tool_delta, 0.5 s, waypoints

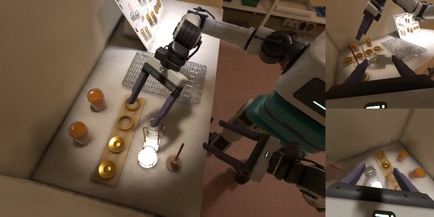R -45 487 255, -46 73 -50, -69 5 72, 105. L 192 525 192, -72 38 58, 63 0 78, 92. Base. Camera 1621, 3 88 48, 100 -4 0

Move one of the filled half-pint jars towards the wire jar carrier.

R488617533476486529499 L400500559500500500500 B500500500
